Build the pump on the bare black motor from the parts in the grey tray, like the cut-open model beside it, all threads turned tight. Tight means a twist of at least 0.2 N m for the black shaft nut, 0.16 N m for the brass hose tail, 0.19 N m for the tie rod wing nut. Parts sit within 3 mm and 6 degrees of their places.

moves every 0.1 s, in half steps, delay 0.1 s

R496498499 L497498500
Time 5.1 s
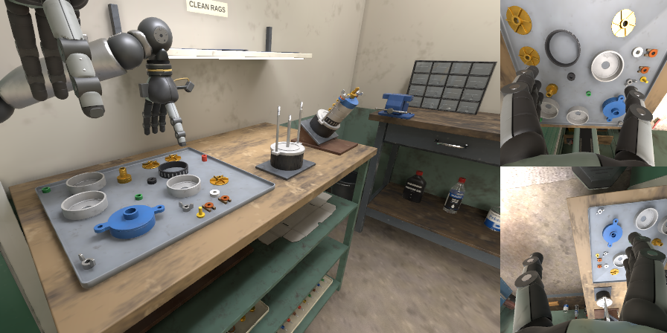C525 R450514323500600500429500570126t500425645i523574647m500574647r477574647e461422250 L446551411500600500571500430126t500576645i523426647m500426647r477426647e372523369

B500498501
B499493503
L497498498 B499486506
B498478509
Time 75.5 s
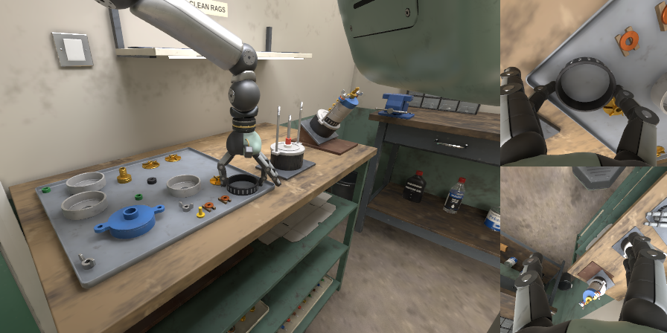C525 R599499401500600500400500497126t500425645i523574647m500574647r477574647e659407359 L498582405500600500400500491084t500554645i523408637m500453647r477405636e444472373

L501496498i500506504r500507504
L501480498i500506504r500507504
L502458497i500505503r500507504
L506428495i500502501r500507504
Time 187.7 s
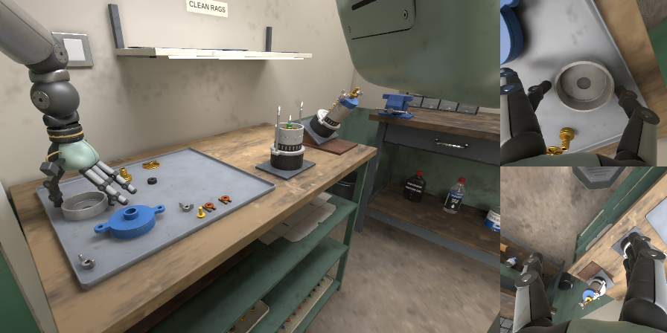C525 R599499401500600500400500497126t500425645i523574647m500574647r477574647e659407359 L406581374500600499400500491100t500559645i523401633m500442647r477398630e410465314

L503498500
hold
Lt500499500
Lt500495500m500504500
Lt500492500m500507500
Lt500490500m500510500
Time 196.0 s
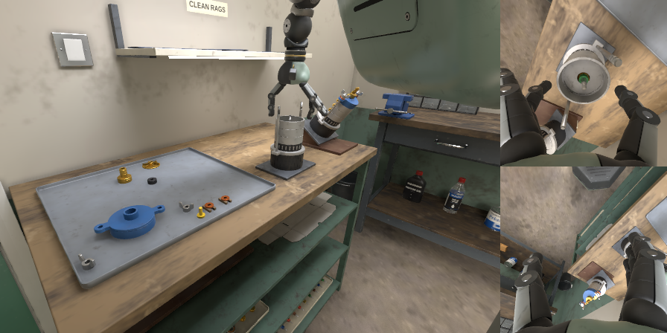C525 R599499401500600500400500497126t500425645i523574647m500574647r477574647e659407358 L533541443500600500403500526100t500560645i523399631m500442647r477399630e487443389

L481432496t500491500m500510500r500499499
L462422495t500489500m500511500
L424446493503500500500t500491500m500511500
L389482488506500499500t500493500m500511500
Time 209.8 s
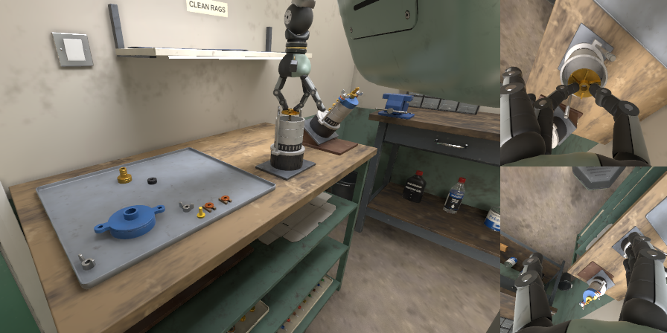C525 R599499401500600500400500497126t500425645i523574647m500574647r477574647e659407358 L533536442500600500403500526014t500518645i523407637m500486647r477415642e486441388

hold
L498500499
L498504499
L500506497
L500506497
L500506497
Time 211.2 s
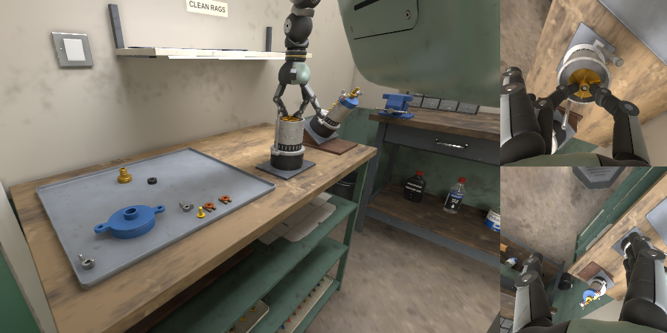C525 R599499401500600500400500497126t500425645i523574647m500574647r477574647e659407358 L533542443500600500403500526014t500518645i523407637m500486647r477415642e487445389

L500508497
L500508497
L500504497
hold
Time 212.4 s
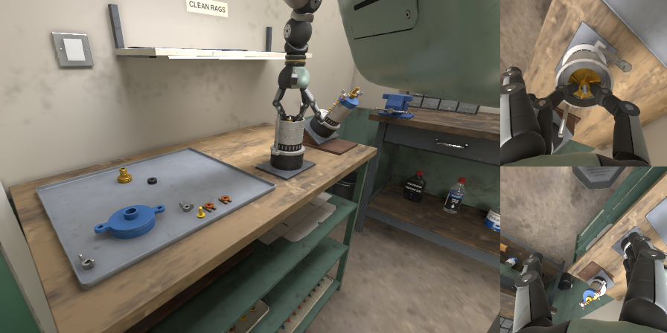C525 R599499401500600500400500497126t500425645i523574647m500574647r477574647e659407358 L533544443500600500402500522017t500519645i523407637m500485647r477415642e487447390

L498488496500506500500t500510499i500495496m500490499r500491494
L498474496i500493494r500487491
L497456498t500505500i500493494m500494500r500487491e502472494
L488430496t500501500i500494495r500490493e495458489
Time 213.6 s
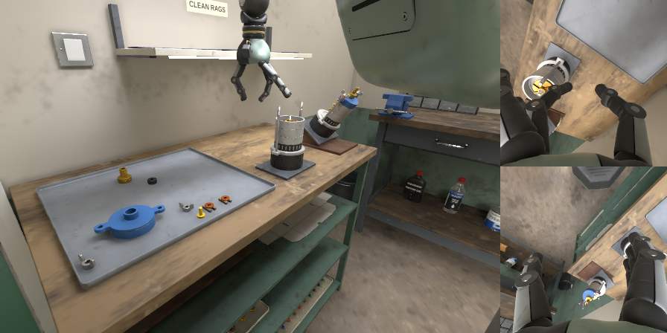C525 R599499401500600500400500497126t500425645i523574647m500574647r477574647e659407358 L500529434501600502404500527035t500527645i523397629m500475647r477400632e456434376

L426566428500504500500e429530455
L432574426e433532453
L436572428503502500500e435542450
L426572431503504500500e432560443
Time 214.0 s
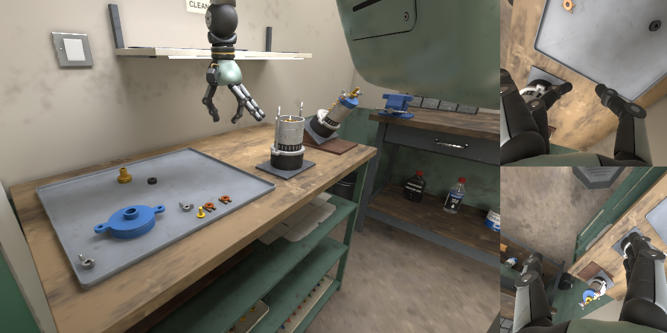C525 R599499401500600500400500497126t500425645i523574647m500574647r477574647e659407358 L483543419501600503404500529035t500527645i523397629m500475647r477400632e438441365

L416566442e435558435
L404554460503502500500e443554431
L392544476503504500500e452552432
L383532494e464538443
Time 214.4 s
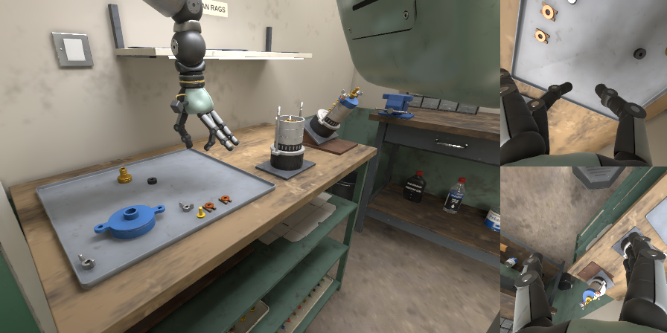C525 R599499401500600500400500497126t500425645i523574647m500574647r477574647e659407359 L464557407502600504405500532035t500527645i523397629m500475647r477400632e423453351

L384524505502502501500
L394530512503502500500
L412542511503502500500
L448550505502502501500
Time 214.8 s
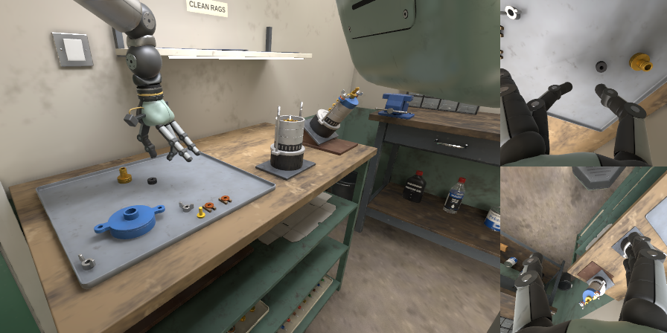C525 R599499401500600500400500497126t500425645i523574647m500574647r477574647e659407359 L439565408503600506406501534035t500527645i523397629m500475647r477400632e418459341

L483550500
L501530498
hold
L503498500
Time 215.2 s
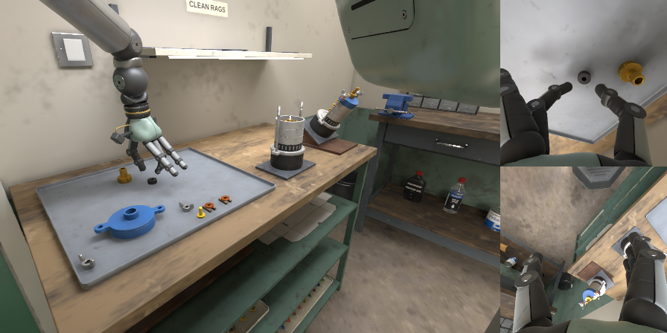C525 R599499401500600500400500497126t500425645i523574647m500574647r477574647e659407359 L431575409503600506406500534035t500527645i523397629m500475647r477400632e418463343

hold
L501500498
L501516498
L501534498
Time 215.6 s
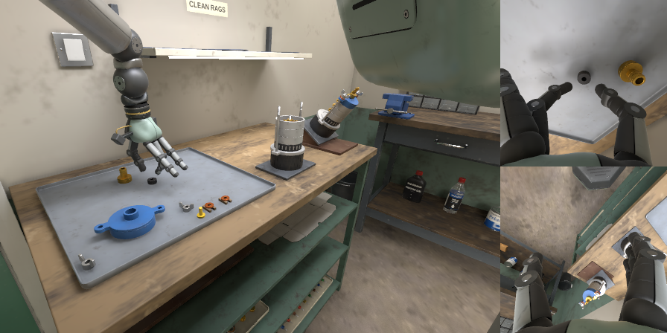C525 R599499401500600500400500497126t500425645i523574647m500574647r477574647e659407359 L431575409502600506406500534035t500527645i523397629m500475647r477400632e418463343

L501536498
L503526500
L501512498
hold
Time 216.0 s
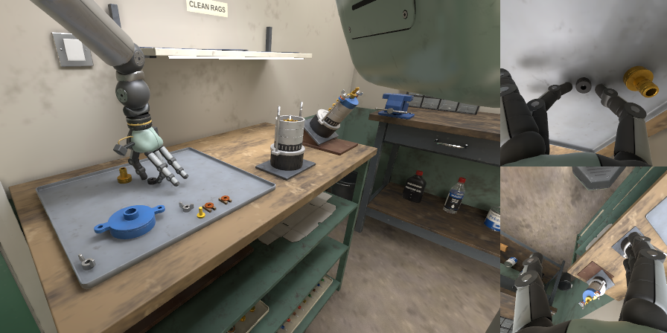C525 R599499401500600500400500497126t500425645i523574647m500574647r477574647e659407359 L431582409502600506406500534035t500527645i523397629m500475647r477400632e420466345

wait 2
Lt500499500m500502500r500497497
Lt500495500m500505500
Lt500492500m500509500
Lt500489500m500510500
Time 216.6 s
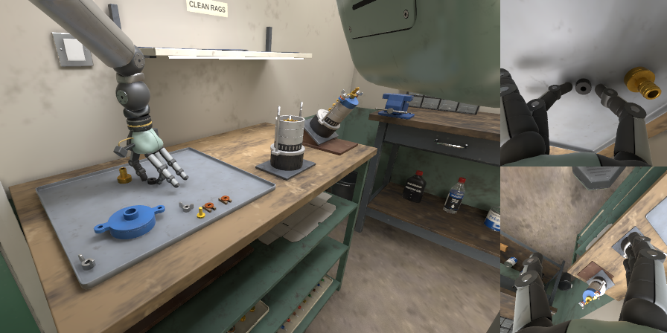C525 R599499401500600500400500497126t500425645i523574647m500574647r477574647e659407359 L431583409502600506406500534034t500527645i523397629m500476647r477401632e420466345

Lt500497499m500505498r500497497
Lt500494498i500503503m500509497r500500499
L504500498t500491497i500507506m500513495r500503503
Li500508506m500512496r500505504
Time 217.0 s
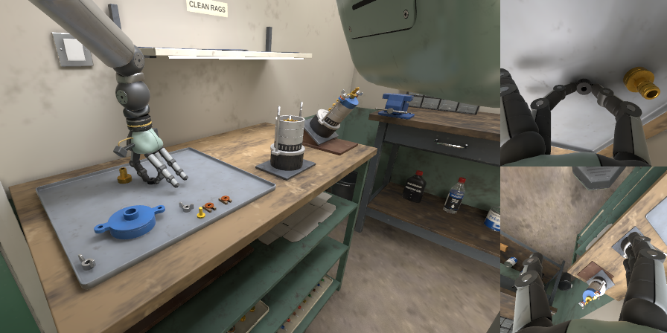C525 R599499401500600500400500497126t500425645i523574647m500574647r477574647e659407359 L431583409502600506406500534021t500521645i523398630m500483646r477402633e420466345

Li500507506r500505504
Li500506505m500510497r500505504
Li500507504r500504503
Lr500503502
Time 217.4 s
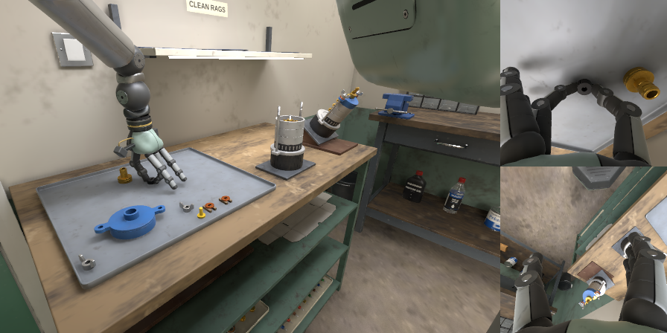C525 R599499401500600500400500497126t500425645i523574647m500574647r477574647e659407359 L431583409502600506406500534019t500520645i523406636m500484646r477407638e420466345

L501496498
L501492498
L501480498m500512496r500502501
L506462499500498500500e498482496
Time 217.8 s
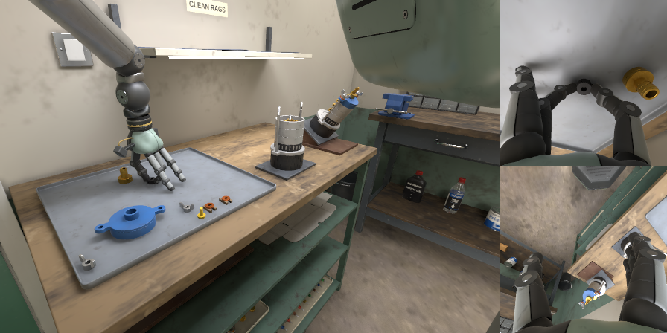C525 R599499401500600500400500497126t500425645i523574647m500574647r477574647e659407359 L431582409502600506406500534018t500519644i523416643m500483646r477411640e420466345

L519436497500490500500r500503502e494470491
L542418493500480500500r500503502
L577434488498460499500
L608458485497444498500
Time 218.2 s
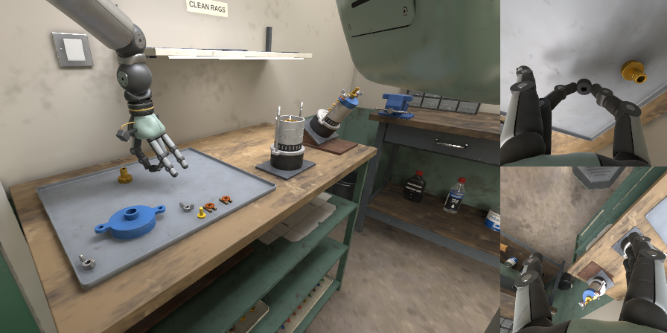C525 R599499401500600500400500497126t500425645i523574647m500574647r477574647e659407359 L436570409502600507404500527018t500520645i523417644m500484646r477413641e418461342

L622470490495436497500r500500499
Re496500502 L620464499497430498500e530490555
L613452516496428499500r500501500e536482567
L601440529497428498500r500505502e547478569
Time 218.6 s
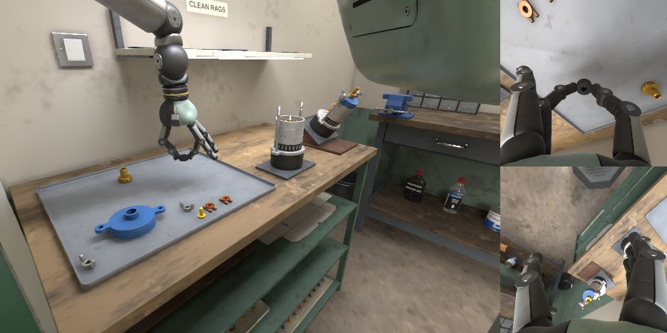C525 R599499401500600500400500497126t500425645i523574647m500574647r477574647e659407359 L460562407501600505402502481018t500520645i523417644m500484646r477415642e421460348

L590430546497428498500e556466573
L575420557497430498500r500506503e566440570
L569414565497434498500e575424567
L563418566497434500500e580432561
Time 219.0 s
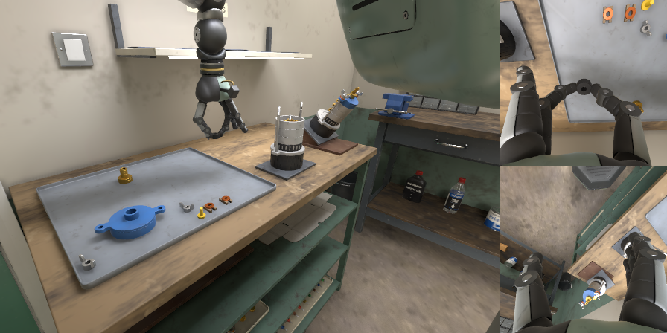C525 R599498401500600500400500497126t500425645i523574647m500574647r477574647e659407358 L480547417501600503425503434018t500520645i523417644m500484646r477420644e433451363

L571420566498434499500e588438556
L579430562498436499500e593450553
L593446555500440500500e605458552
L609466547500444500500e608478551
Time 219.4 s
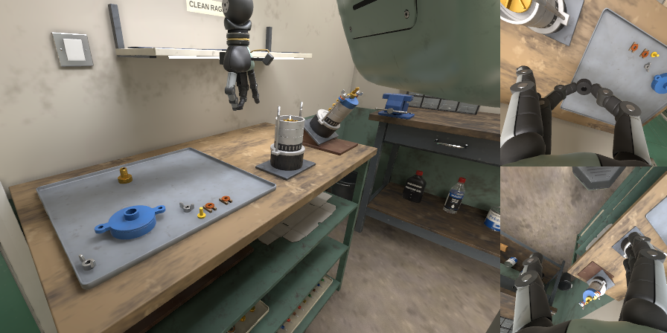C525 R599499401500600500400500497126t500425645i523574647m500574647r477574647e659407358 L495531431500600501465501406018t500520645i523417644m500484646r477422645e451437375

L616484537500448500500e609502550
L618496531500452500500
L608514524500460500500
L587530519500468500500
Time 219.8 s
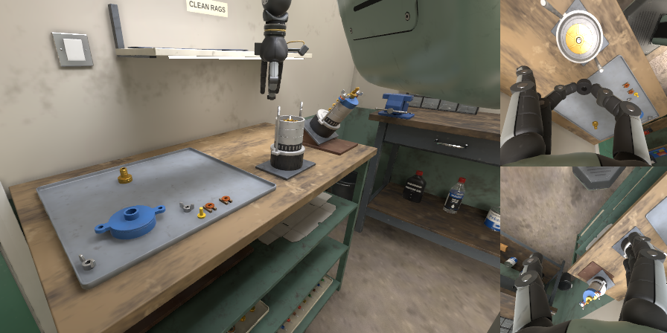C525 R599499401500600500400500497126t500425645i523574647m500574647r477574647e659407358 L521527440500600500505500400018t500520645i523417644m500484646r477422645e475436384

L551548511500480500500
L515552503
L497534498
L493510495
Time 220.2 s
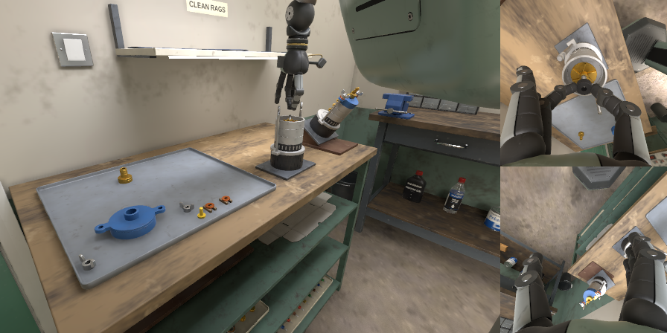C525 R600499401500600500400500497126t500425645i523574647m500574647r477574647e659407358 L533536443499600499520500402018t500520645i523417644m500484646r477422645e487443389

hold
hold
hold
hold
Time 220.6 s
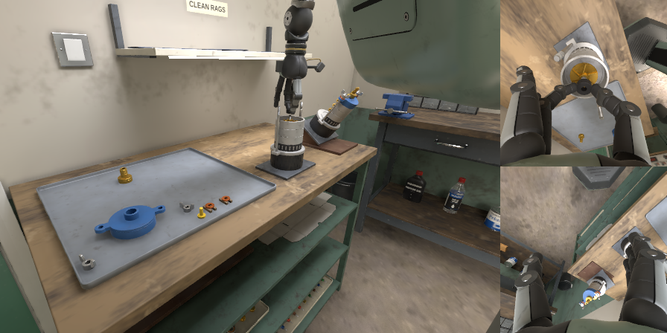C525 R599499401500600500400500497126t500425645i523574647m500574647r477574647e659407358 L533537443500600500520500402018t500520645i523417644m500484646r477422645e486444389

L500500497
L500502497
L498504496
L498506496
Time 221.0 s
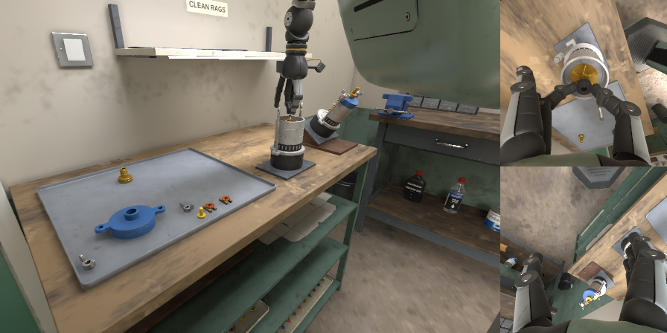C525 R599499401500600500400500497126t500425645i523574647m500574647r477574647e659407358 L533538443500600500520500402018t500520645i523417644m500484646r477422645e486445389

L500508497
L500508497
L498508496
L498508496
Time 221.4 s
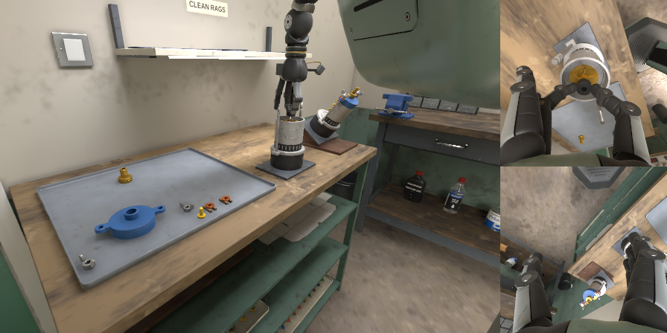C525 R599499401500600500400500497126t500425645i523574647m500574647r477574647e659407358 L533539443500600500520500402018t500520645i523417644m500484646r477422645e486446389

L500506497
hold
hold
L500498497500510500500e512494501
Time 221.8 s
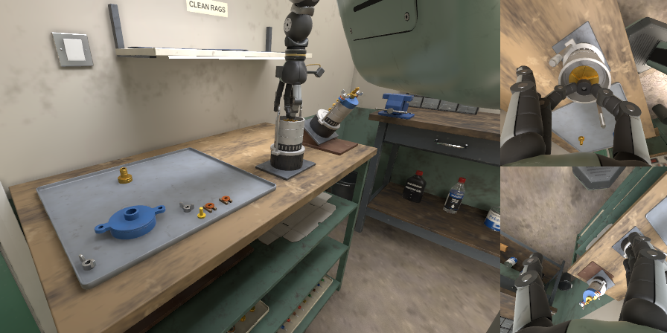C525 R599499401500600500400500497126t500425645i523574647m500574647r477574647e659407358 L533541443500600500520500402018t500520645i523417644m500484646r477422645e486447390

L500498497500526500500
L500498497501550498500
L500498497500574497500
L500498497498594499500e517478497
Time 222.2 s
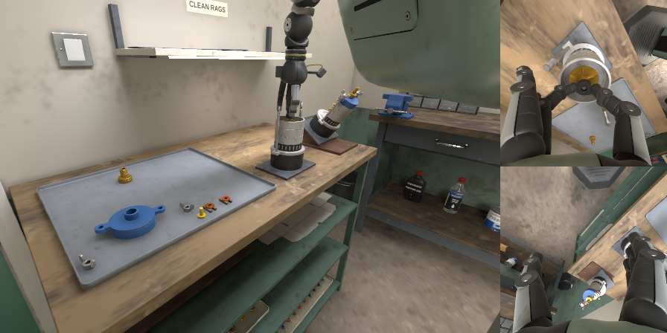C525 R599499401500600500400500497126t500425645i523574647m500574647r477574647e659407358 L533541443500600500500500400018t500520645i523417644m500484646r477422645e487445389

L500498497500608500500
L501498496500614500500
L501498496500616500500e523472494
L500498497500616500500
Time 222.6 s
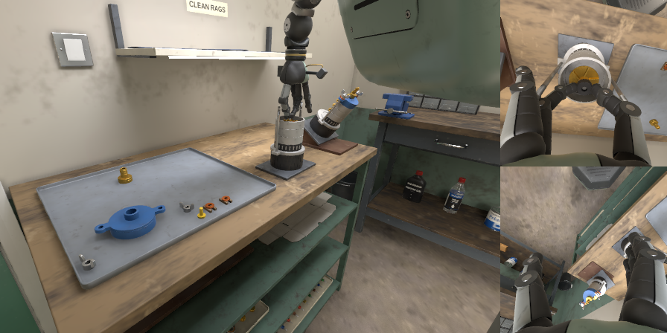C525 R599499401500600500400500497126t500425645i523574647m500574647r477574647e659407358 L533541443500600500430500429018t500520645i523416643m500484646r477422645e489439388

L500498497498616499500e514490498
L500498497498614499500e504504501
L500498497500614500500e502506501
L498498496501616498500e506500502
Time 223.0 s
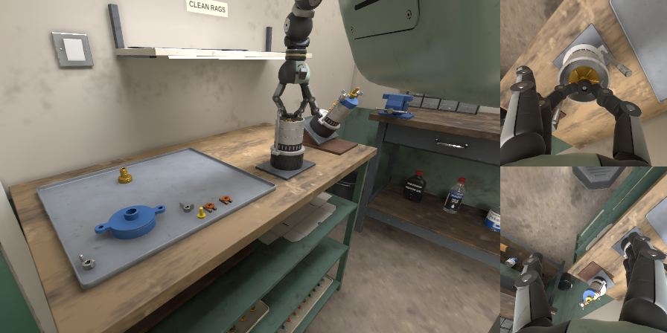C525 R599499401500600500400500497126t500425645i523574647m500574647r477574647e659407358 L533541442500600500400500507018t500520645i523417643m500484646r477422645e492435387

L498498496498616499500e507498500
L498498496500616500500e506502502
L500500497500614500500e503506502
L500498497498616499500e503508502
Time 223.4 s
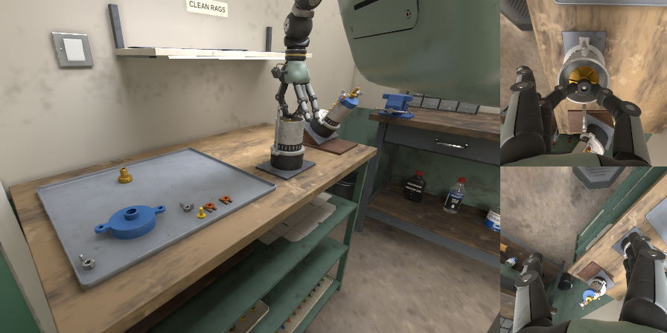C525 R599499401500600500400500497126t500425645i523574647m500574647r477574647e659407358 L533541442500600500441500581018t500520645i523417643m500484646r477422645e492435387

L498498496498614499500e504504501
L498498496501614498500e504500501
L500498497501616498500e504500501
L500498497500616500500e506504502
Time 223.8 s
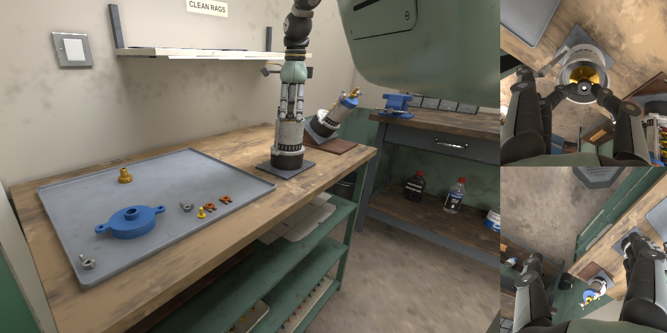C525 R599499401500600500400500497126t500425645i523574647m500574647r477574647e659407358 L533541442500600500524500597018t500520645i523417643m500484646r477422645e491434387

L498500499500614500500e508506503
L498498499498612499500e509502501
L500498497498610499500e506504502
L500498497500610500500e503506502
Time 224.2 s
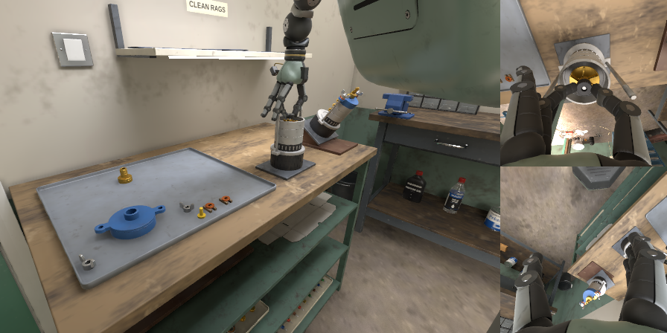C525 R599499401500600500400500497126t500425645i523574647m500574647r477574647e659407358 L532541442500600500589500546018t500520645i523417643m500484646r477422645e492434387

L500498497501610498500e503506502
L500498497500612500500
L500498497500612500500e521488498
L500498497500594500500
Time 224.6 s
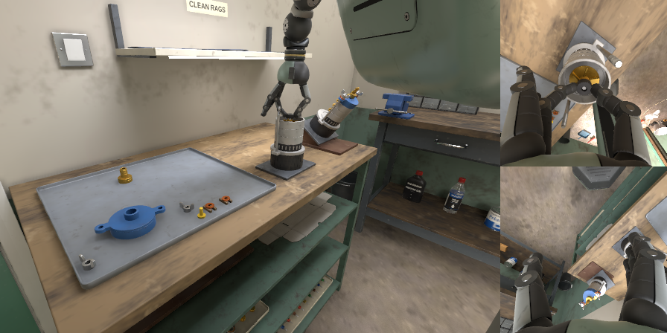C525 R599499401500600500400500497126t500425645i523574647m500574647r477574647e659407358 L533541443500600500593500464018t500520645i523417643m500484646r477422645e493433387

L500498497498568499500
L500498497498540499500
hold
hold
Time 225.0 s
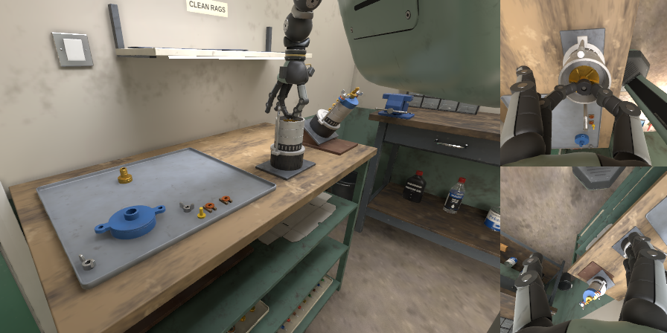C525 R599499401500600500400500497126t500425645i523574647m500574647r477574647e659407358 L533541443500600500562500421018t500520645i523417643m500484647r477422645e495430386

L498498496501496498500t500493497i500495497m500510496
L500498497500494500500t500497499i500498499m500504499
L500498497500484500500t500501500i500500501m500499500
L500500497500470500500i500501501
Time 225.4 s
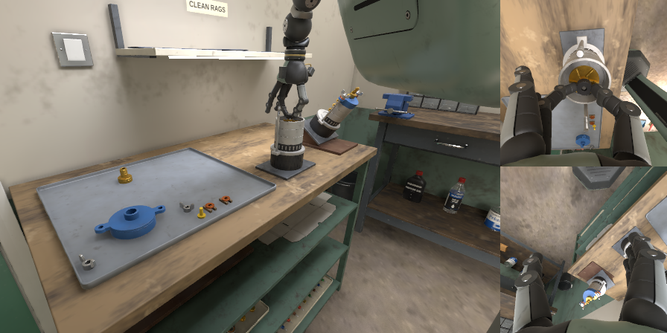C525 R599499401500600500400500497126t500425645i523574647m500574647r477574647e659407358 L533541443500600500563500422019t500520645i523415643m500483647r477422645e495430386

L497500498500448500500t500501500e483530510
L497500498502426501500t500501500m500500499e474546513
L498500496502406501500t500503500i500497498m500498500r500496498
L498500496500394500500t500507500i500493496m500494500r500491495
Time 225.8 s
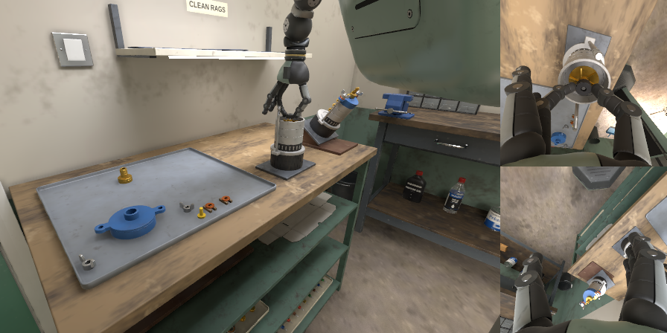C525 R599499401500600500400500497126t500425645i523574647m500574647r477574647e659407358 L533541443500600500587500451023t500521645i523416643m500481647r477422645e491436387

L498500496500388500500i500490493m500494500r500486492
L499500494500384500500t500503500i500490493m500496500r500486492
L501498496502384501500i500491493r500487491
L500498497502386501500i500491492r500489492
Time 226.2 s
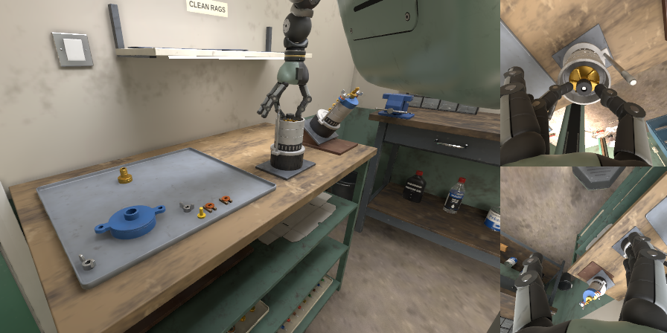C525 R599499401500600500400500497126t500425645i523574647m500574647r477574647e659407358 L533541442500600500595500531034t500527645i523408638m500476647r477410639e487443389

L500500497500388500500i500492494r500492493e502518504
L500500497500386500500e509510504
L501498496499386502500r500498498e508510503
L501498496500384500500i500499499e506504502
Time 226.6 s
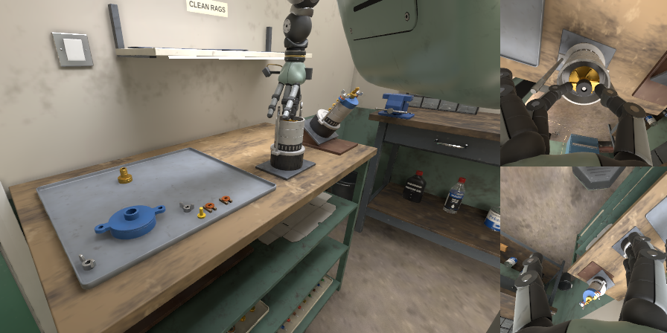C525 R599499401500600500400500497126t500425645i523574647m500574647r477574647e659407358 L533542442500600500539500592033t500526645i523398630m500475647r477400632e486446389

L500498497502386501500r500498498e507498500
L500496497502388501500r500496496e509500501
L500498497500384500500e509500501
L498498499500386500500r500497498e509500501
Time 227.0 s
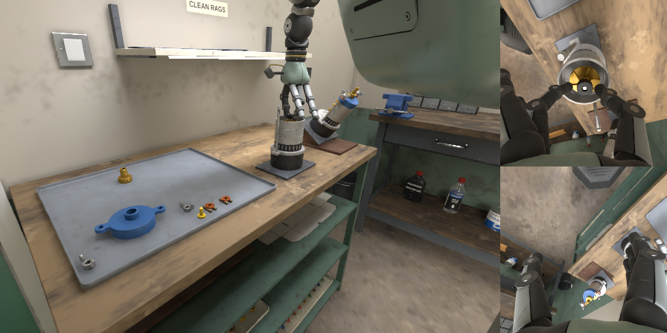C525 R599499401500600500400500497126t500425645i523574647m500574647r477574647e659407358 L533541442500600500455500589033t500526645i523398629m500475647r477401633e486446389

L498498499502386501500e508506503
L500498497502386501500r500496496e506504502
L500500497500386500500r500498498e509500501
L498498499500388500500e506506502
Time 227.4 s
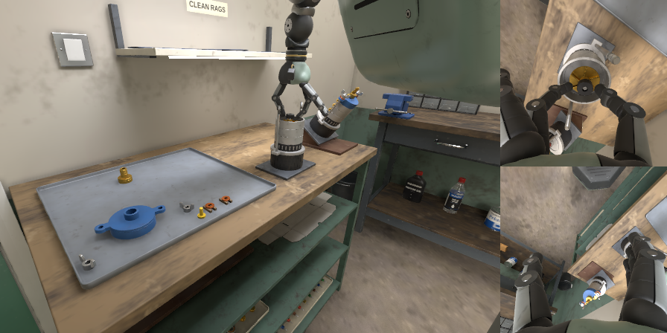C525 R599499401500600500400500497126t500425645i523574647m500574647r477574647e659407358 L533541442500600500403500523033t500526645i523398629m500475647r477399631e486446390

L498498499500388500500e506506502
L497500498500386500500e504502501
L497498498502386501500e504502501
L500498497502386501500e504502501
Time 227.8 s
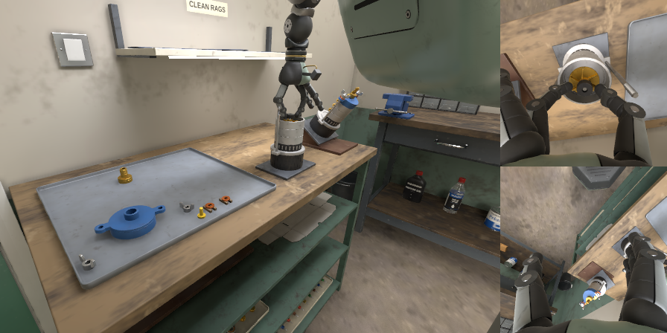C525 R599499401500600500400500497126t500425645i523574647m500574647r477574647e659407358 L533542443500600500419500441033t500526645i523398629m500475647r477398629e487446390

L498498499502386501500
L498498499500392500500e500518503
L498500496500412500500
L498498496500438500500e504500501
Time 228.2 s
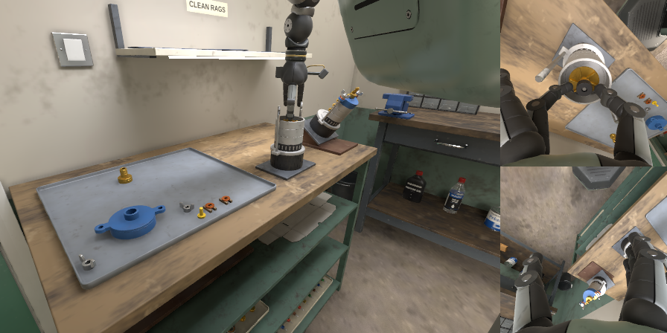C525 R599499401500600500400500497126t500425645i523574647m500574647r477574647e659407358 L533541443500600500491500400033t500526645i523398629m500476647r477398629e486448390

L498498496500466500500
hold
hold
hold
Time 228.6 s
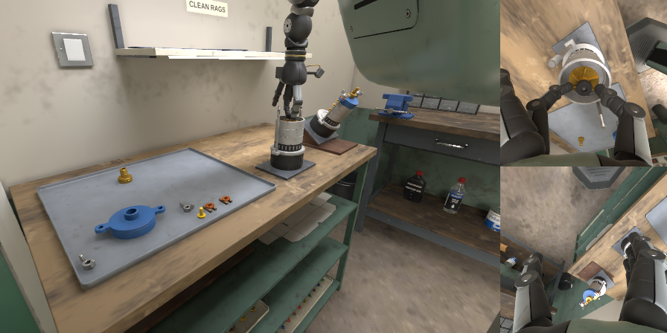C525 R599499401500600500400500497126t500425645i523574647m500574647r477574647e659407358 L533541443500600500520500402033t500526645i523398629m500476647r477398629e486448390

L498498499500502500500t500498500m500502500
L500498497500504500500t500495500m500505500
L498498496500506500500t500492500m500509500
L498498496500508500500t500495500m500505500
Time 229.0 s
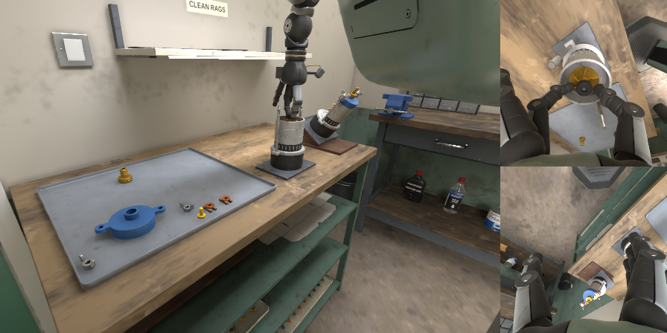C525 R599499401500600500400500497126t500425645i523574647m500574647r477574647e659407358 L533541443500600499518499402028t500524645i523398629m500478647r477398629e486448390

L500498497500516500500t500495500m500505500
L500500497501528498500t500498499m500504498
L498500499501550498500t500493498i500504504m500512496r500504503e508486499
L498498499500574500500t500489495i500506505m500518492r500506505
